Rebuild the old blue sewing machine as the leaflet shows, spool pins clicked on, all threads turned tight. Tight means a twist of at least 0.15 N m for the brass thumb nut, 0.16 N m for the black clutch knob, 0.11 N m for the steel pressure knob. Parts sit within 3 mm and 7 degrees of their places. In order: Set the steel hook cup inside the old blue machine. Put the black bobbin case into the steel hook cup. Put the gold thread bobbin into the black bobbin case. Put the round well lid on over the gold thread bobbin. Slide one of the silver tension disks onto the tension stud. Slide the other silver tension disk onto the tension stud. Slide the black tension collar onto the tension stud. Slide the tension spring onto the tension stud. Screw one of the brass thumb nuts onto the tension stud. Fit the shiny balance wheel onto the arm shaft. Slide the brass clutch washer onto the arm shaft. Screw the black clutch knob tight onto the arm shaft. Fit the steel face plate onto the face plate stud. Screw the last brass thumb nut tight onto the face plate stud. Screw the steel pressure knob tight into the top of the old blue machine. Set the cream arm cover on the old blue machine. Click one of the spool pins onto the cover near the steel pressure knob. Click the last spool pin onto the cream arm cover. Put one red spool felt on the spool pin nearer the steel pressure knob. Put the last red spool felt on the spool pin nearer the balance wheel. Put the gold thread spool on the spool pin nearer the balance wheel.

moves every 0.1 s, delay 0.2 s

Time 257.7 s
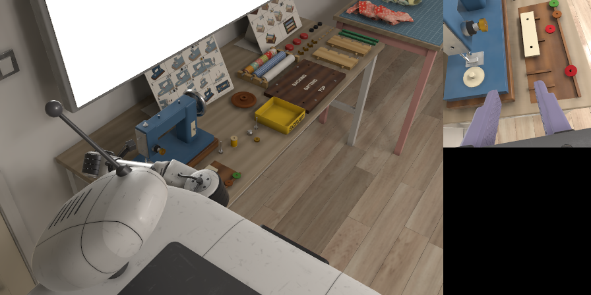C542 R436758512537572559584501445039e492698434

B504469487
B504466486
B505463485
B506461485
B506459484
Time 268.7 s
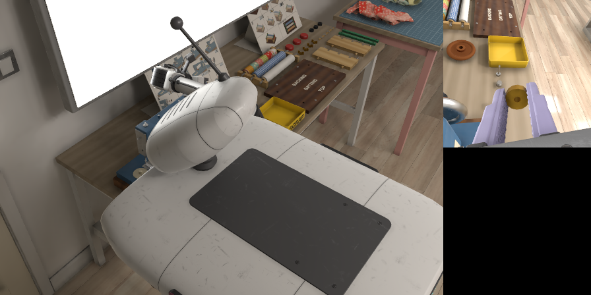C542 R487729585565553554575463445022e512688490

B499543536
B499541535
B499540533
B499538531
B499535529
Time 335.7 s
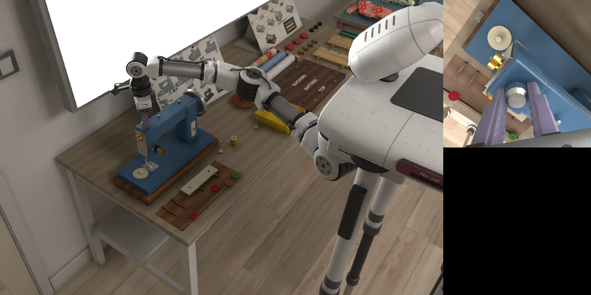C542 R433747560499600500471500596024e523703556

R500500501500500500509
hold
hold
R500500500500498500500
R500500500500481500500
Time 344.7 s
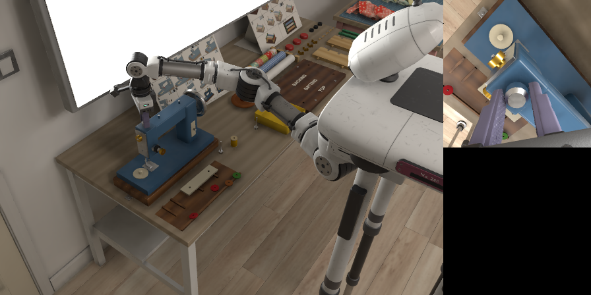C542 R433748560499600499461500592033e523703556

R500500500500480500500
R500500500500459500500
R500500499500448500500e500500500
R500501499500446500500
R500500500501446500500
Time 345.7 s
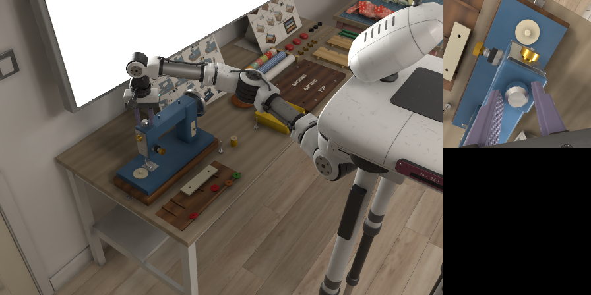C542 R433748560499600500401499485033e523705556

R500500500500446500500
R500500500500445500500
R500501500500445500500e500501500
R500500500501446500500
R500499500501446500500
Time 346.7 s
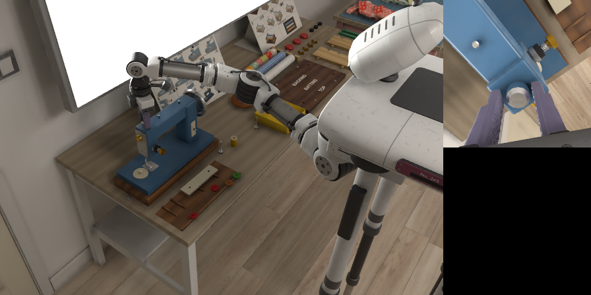C542 R433747561499600500556500417033e523706556

R500500500501446500500
R500500500500446500500e500500500
R500500500500446500500
R500500501500445500500
R500500500500445500500e498499499
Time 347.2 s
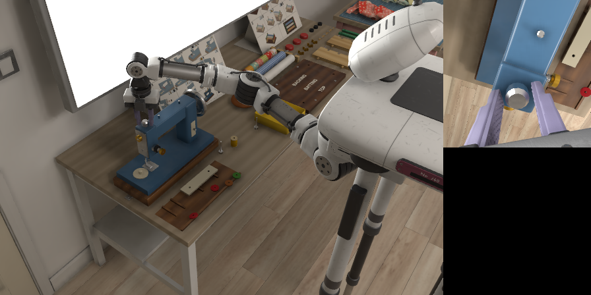C542 R433748560499600499600501503033e522707556

R500500500500446500500
R500499500501446500500
R500500500501448500500
R500500500500466500500e499498500
R500501500500487500500
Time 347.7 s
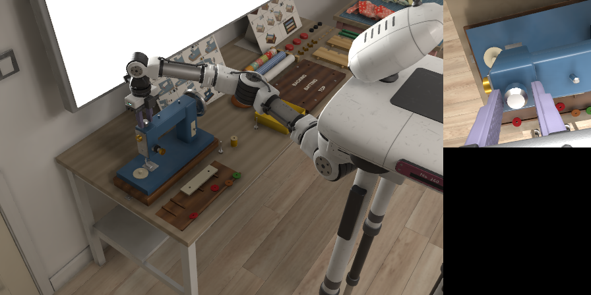C542 R433747561499600500551501586033e522708556

R500500500
hold
hold
R500500500500500500495
hold
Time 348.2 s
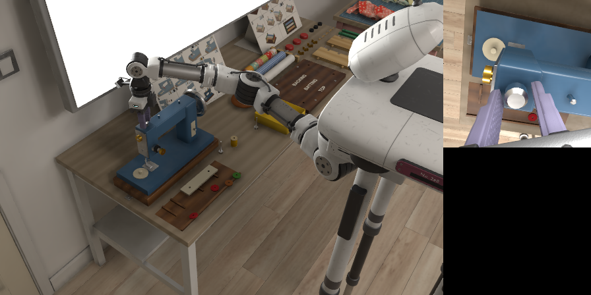C542 R433748561499600500522500598033e522707556

hold
R500500500500500500495
hold
R500500501500500500495
hold
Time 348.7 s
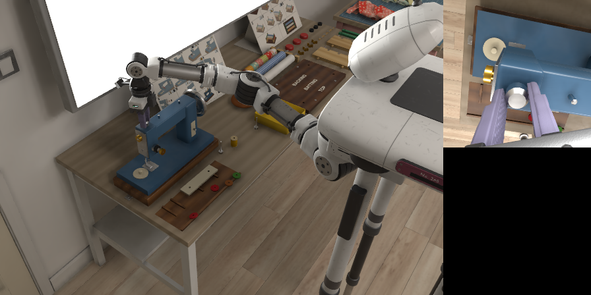C542 R433748560499600500522500598024e522707556

R500500501500500500495
R500500501500503500500
R500500501500520500500
R500500501500540500500
R500500501500551500500e501500500
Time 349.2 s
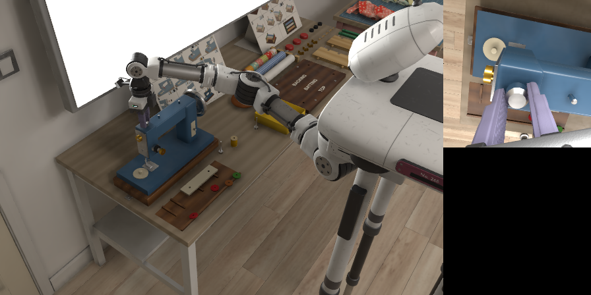C542 R433748560499600500523500597024e522707556

R500500501500553500500
R500500501500553500500e502498500
R500500501500554501500
R500500501500554501500e501498501
R500500501500553500500
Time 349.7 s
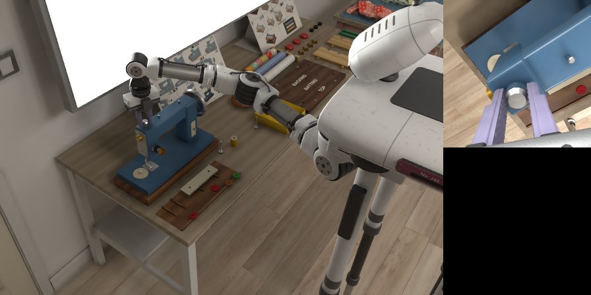C542 R433748560499600500589501546024e522707556

R500500501500553500500
R500500501500554500500e501498500
R500500501500554500500
R500500501500553500500
R500500501500553500500e502499500
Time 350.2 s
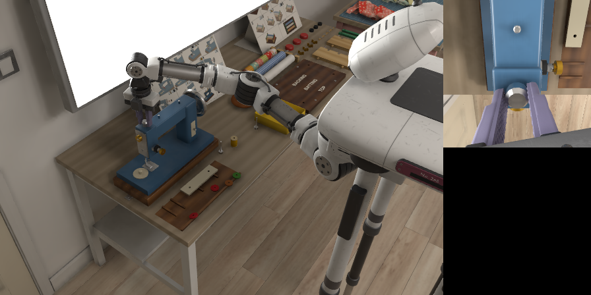C542 R433748560499600500587500451024e522707556

R500500501500553500500
R500500501500553500500e502498500
R500500501500553500500
R500500501500553500500e501497500
R500500501500554500500
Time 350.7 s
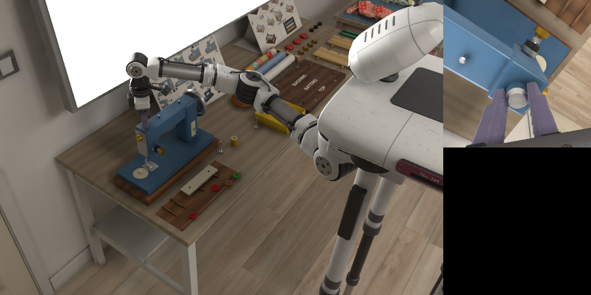C542 R433748560499600500508500400024e522706556

R500500501500554500500
R500500501500553500500e501498500
R500500501500553500500
R500500501500554500500
R500500501500554500500e502499500
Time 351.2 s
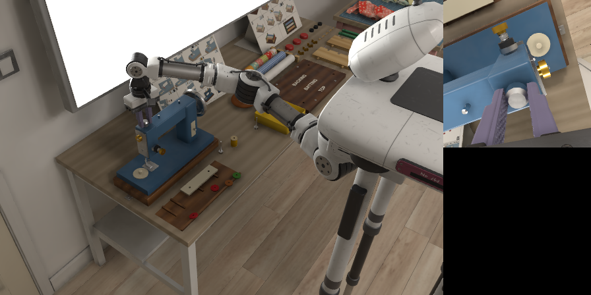C542 R433748560499600499422499438024e522706556

R500500501500551500500
R500500500500533500500
R500500499500513500500
hold
R500500500500501500500
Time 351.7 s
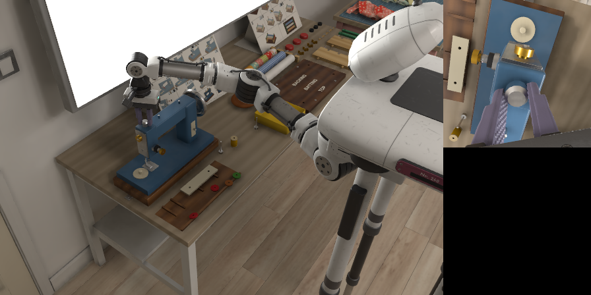C542 R433748561499600499402500520024e522705556

hold
hold
hold
hold
R500500500500518500500e502497500
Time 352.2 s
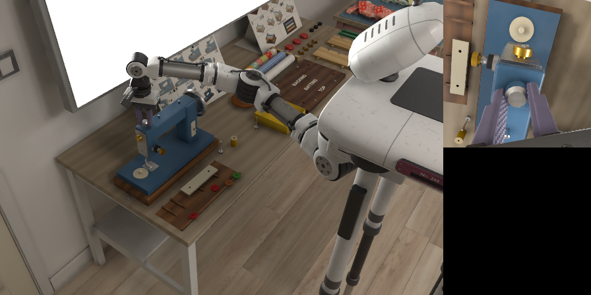C542 R433748561499600499402499522024e523705556

R500500500500537500500
R500500500500545500500
R499500500500542500500e501497499
R499500500500527500500
hold
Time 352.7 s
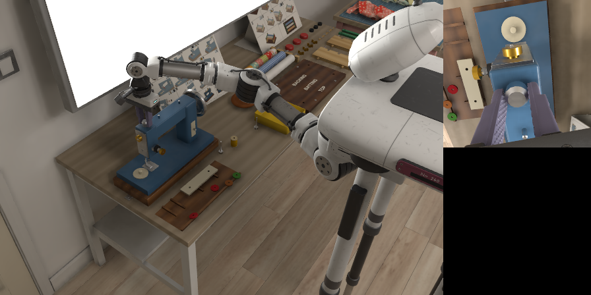C542 R433748560499600499420500560025e523705556

hold
hold
hold
R499500501500500500505
hold
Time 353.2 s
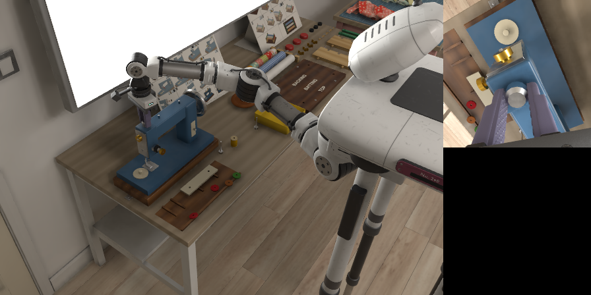C542 R433748560500600499437500577023e523704556

hold
hold
R499500501500500501510
hold
hold
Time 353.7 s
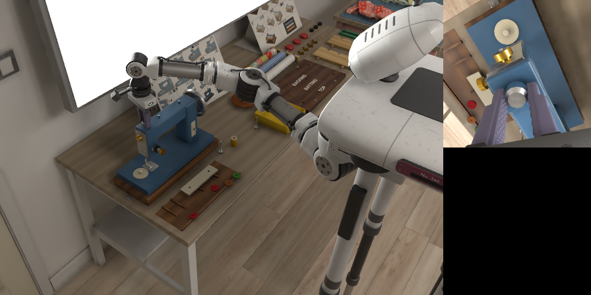C542 R433748560500600499437500578024e523704556

hold
R500500500
hold
hold
hold
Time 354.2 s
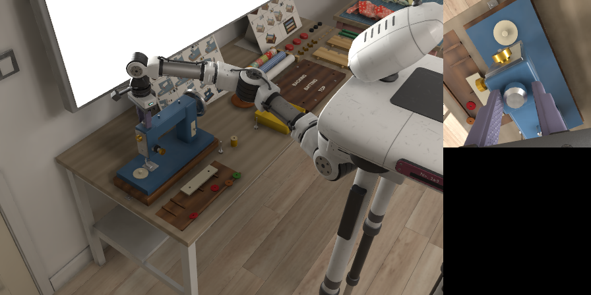C542 R433748561499600499437500578034e523704556

hold
hold
R500500499
hold
hold
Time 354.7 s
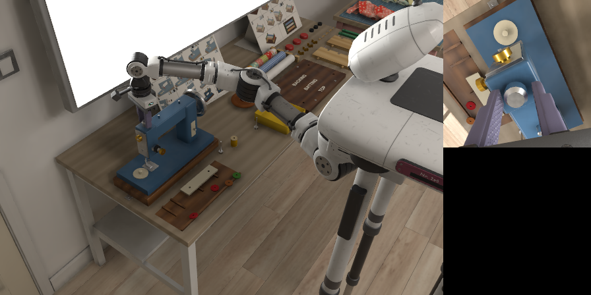C542 R433748561499600499437500578034e523704556

hold
R501493500
R504487499500500500524
R519491497500499500500
R535499496501498500500
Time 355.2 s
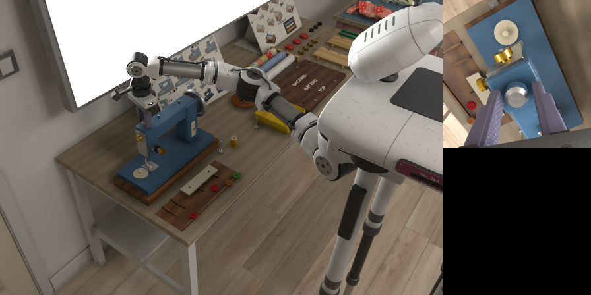C542 R433747560499600499437500578034e523704556

R546507494500497499500e544501530
R550514494500496499500e548504529
R550516494499496499500e547506525
R549518494499496499500e545508521
R546524494499496499500e541512517
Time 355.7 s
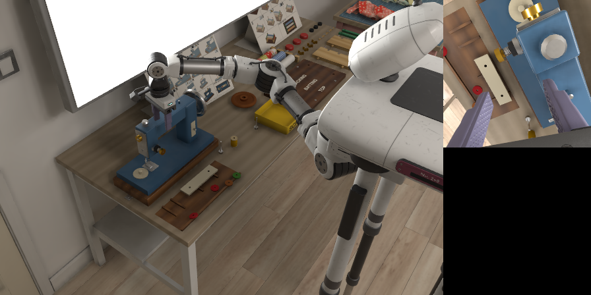C542 R454748558499600501433498574058e546704571

R542530494500495500500e538515514
R534538495500495500500e532519511
R525544497500495500500e524522508
R515549498499496499500e514525505
R507551499499496499500e507526503
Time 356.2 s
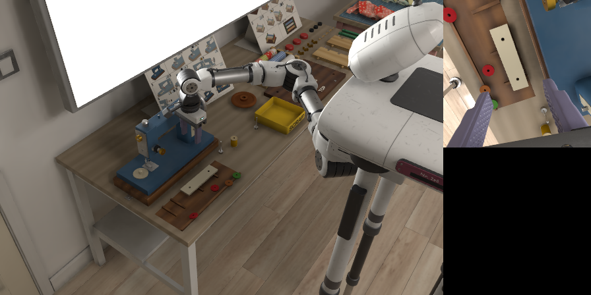C542 R474761556498600501428498569058e563710577

R502551500500496500500e501525501
R500550500500496500500
R500544500500497500500
R500535500
R500520500e499508499
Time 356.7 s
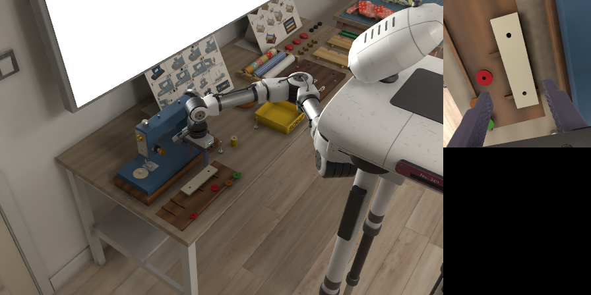C542 R478789555499600500423499564058e566724578

R500506500
hold
R500500500
hold
hold
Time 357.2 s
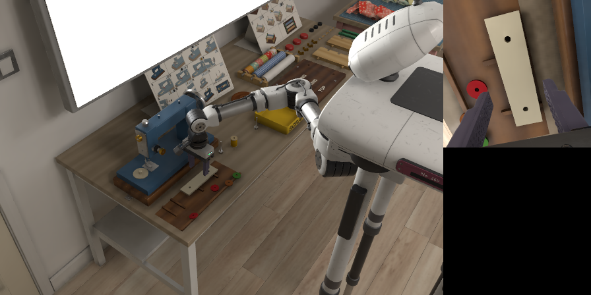C542 R478798555499600500422499563058e566728578

hold
R500499501
hold
hold
hold
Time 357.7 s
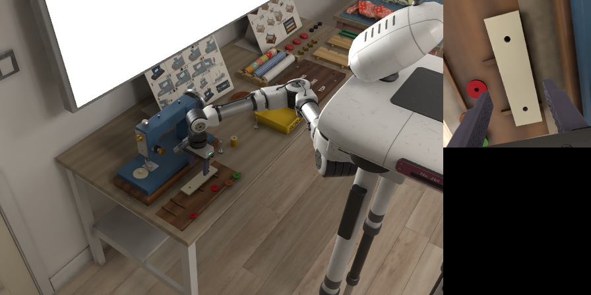C542 R478798555499600500422499563058e566728578

hold
hold
R500513500
R499524500
R499527500499499499500
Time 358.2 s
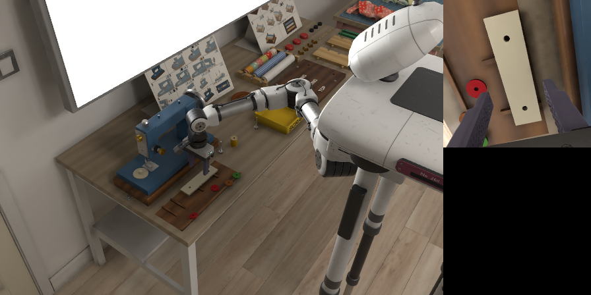C542 R478798556499600500422499563058e566728578

R500524500e497511498
R500518500e499507499
R500513500e499506499
R500506500e501502500
R500502500
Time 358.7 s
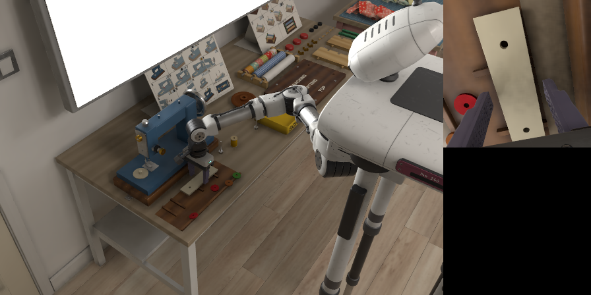C542 R478810556500600499422500562058e564735577

hold
R500500500500500500494
hold
R500500500500500500494
hold
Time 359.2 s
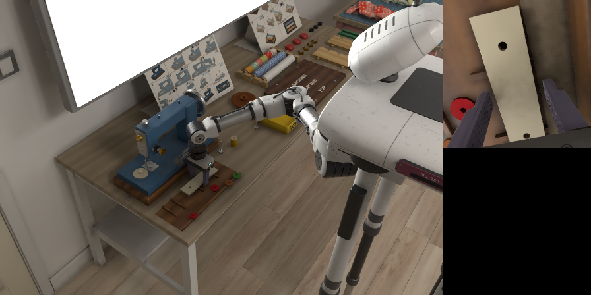C542 R478812556500600499422500562058e564735577

hold
R500500500500500500494
hold
R500500500500500500494
hold
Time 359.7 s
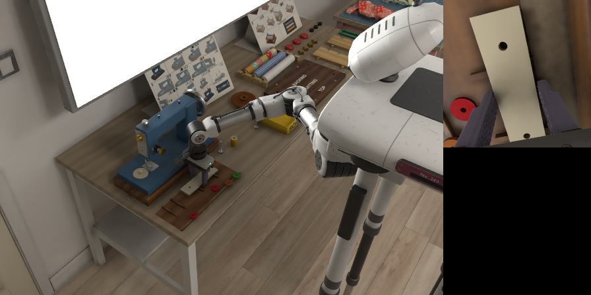C542 R478812556500600499422500562046e564735577

hold
hold
R500500500500500500494
hold
hold
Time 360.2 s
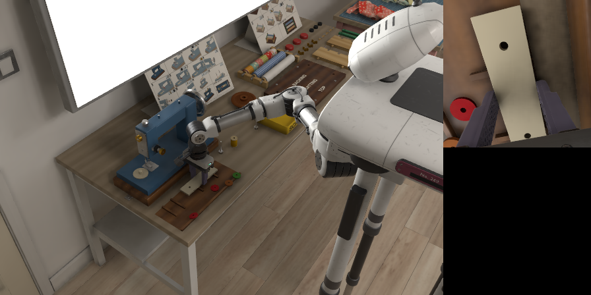C542 R478812556500600499422500562044e564735577

hold
R500492500
R500483500
R500470500
R500459500e503478503
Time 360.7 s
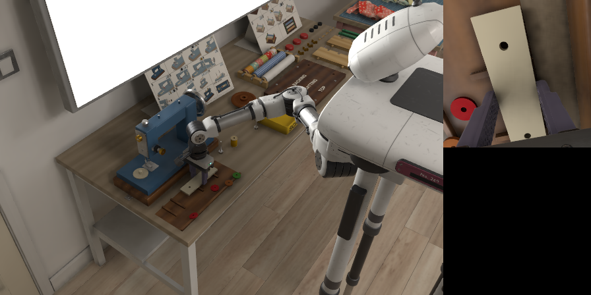C542 R478811556500600499421500562043e564735577

R500452500e504475503
R500449501e502473502
R500448501
R498447502
R495448504e498475499
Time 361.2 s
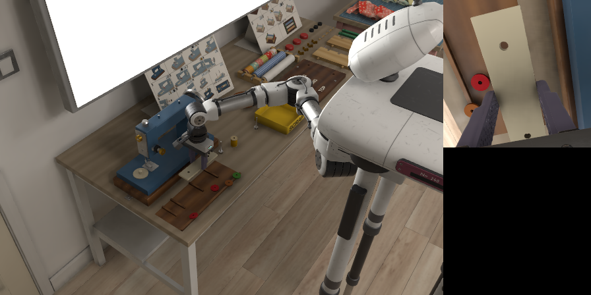C542 R478789556499600500422500562043e566724578

R492449507500499500500e493472497
R488451511e491475496
R484453514e486478494
R480455517e481477492
R477458521
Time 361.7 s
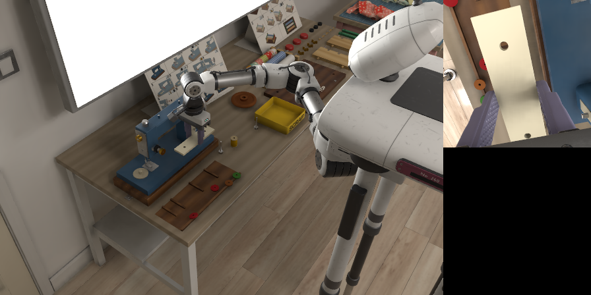C542 R475761559499600500421500561043e563710577

R474462524
R471466526501499500500
R467474529
R465482532e460492480
R463494534e457495475
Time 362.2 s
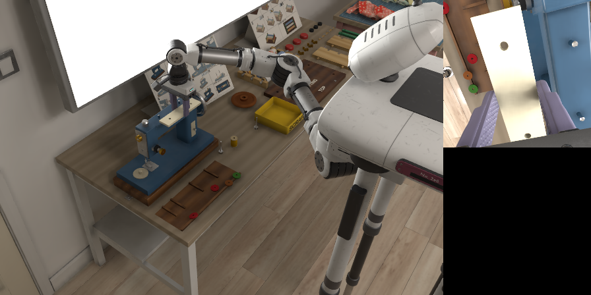C542 R462740570500600499420500561043e550700572

R464503533
R470511527
R478516520
R488513512501499501500
hold
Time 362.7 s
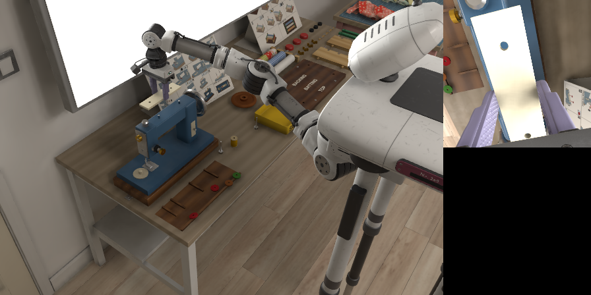C542 R442738587500600499420500560043e523701555

R500501502501500500500
hold
hold
hold
R501500500
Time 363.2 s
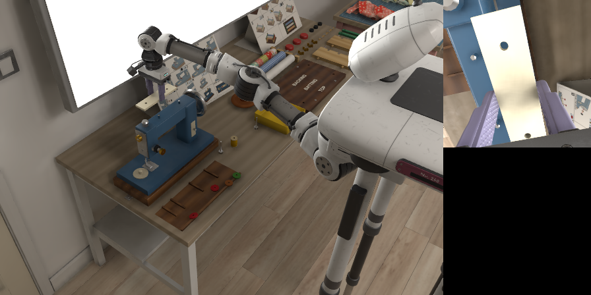C542 R440740589499600500420499560043e522701554

hold
hold
hold
hold
hold
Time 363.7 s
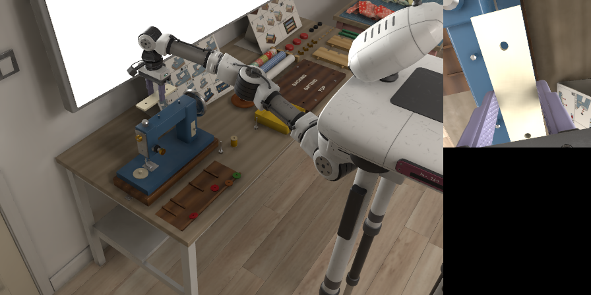C542 R440740589499600500420499560043e522701554

hold
hold
R511504495
R523509491
R527511491e541504530
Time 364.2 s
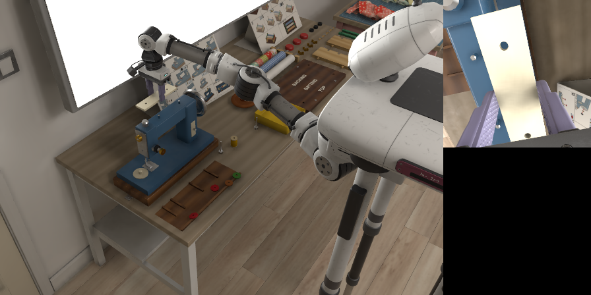C542 R440740589499600500420499560043e522701554

R523511491e532503521
R514512493e519503512
R505511497499499500500
R500508500
R500506500
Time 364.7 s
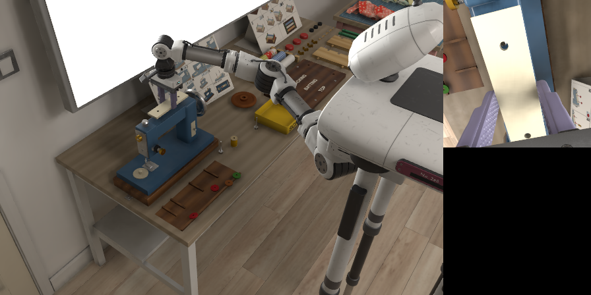C542 R451746585499600500420499560043e539704567

hold
hold
R500499501
hold
hold
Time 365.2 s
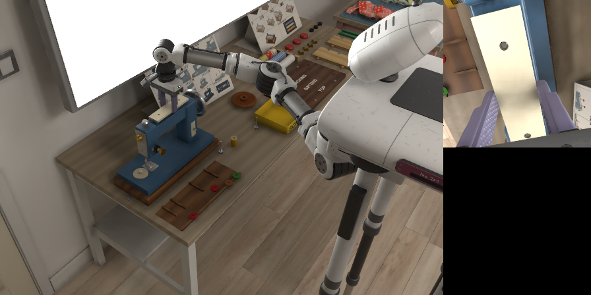C542 R451749585499600499419499559043e539705568

R500504500
R500508500
R500507500
hold
hold
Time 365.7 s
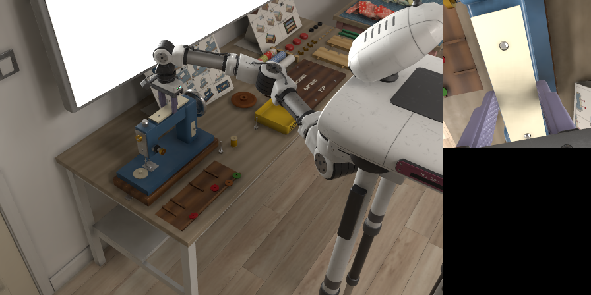C542 R451751585499600500419500559044e540706568

R500501500500500500510
R500501500500500500508
hold
hold
hold
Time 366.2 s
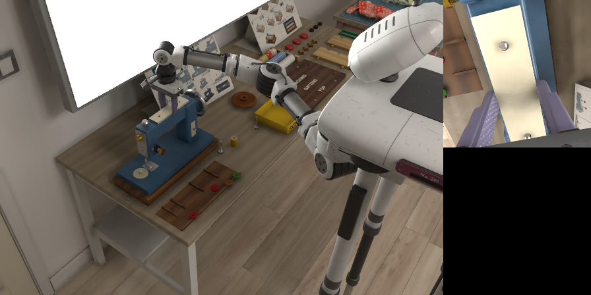C542 R451751585499600500419500559043e540706568

hold
hold
hold
R501492499
R504485498500499500494
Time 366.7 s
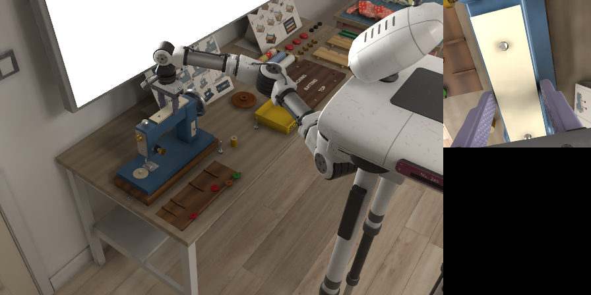C542 R451751585499600500419500559052e540706568

R518484493500494500500
R533488487500489500494
R541492484500485500500e544495517
R542495482500482500494e544496514
R541498482500481500500e541498511
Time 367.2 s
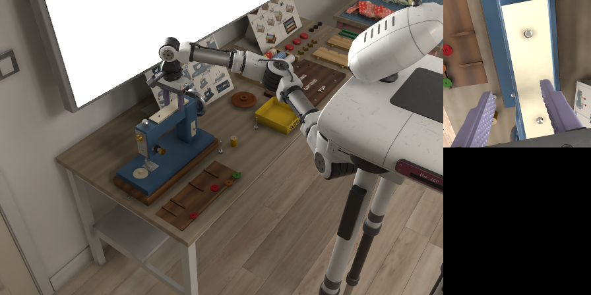C542 R458746582499600500415499552046e548704571

R539500483499481499494
R537501485499481499494
R536502487499481499494
R536506490499482499494
R534510493500482500494e533508503
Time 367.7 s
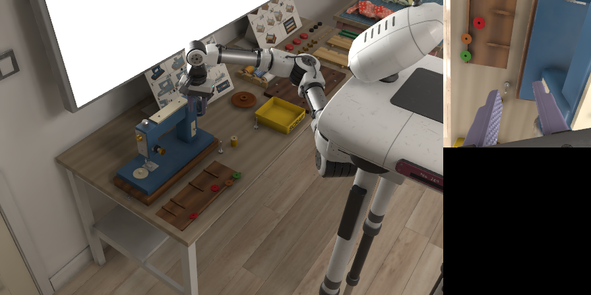C542 R480745573499600500402499521036e569704577

R530516498500481500494e531510502
R527521503500481499494
R520526508499482499496
R514529513499482500500
R508530517500481500500
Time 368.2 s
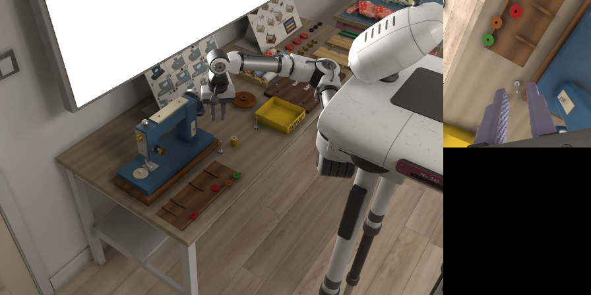C542 R498753571499600501402499483020e588712579

R503530518500481500500
R500531520500482500500e501515501
R498532522501482500500
R497532523501482500500
R496533523500482500500
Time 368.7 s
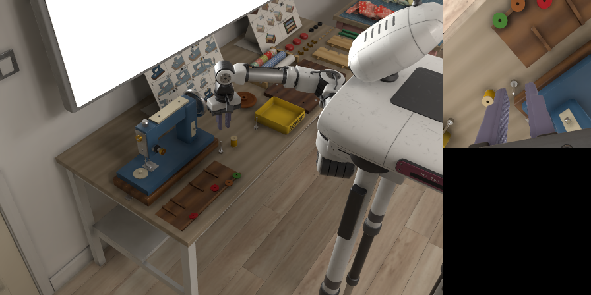C542 R501767580499600499412499453020e591720579

R496536525500481500500e494513500
R496538525501482500500
R497537521501486500500
R497532516501490500500
R499519509500494500500
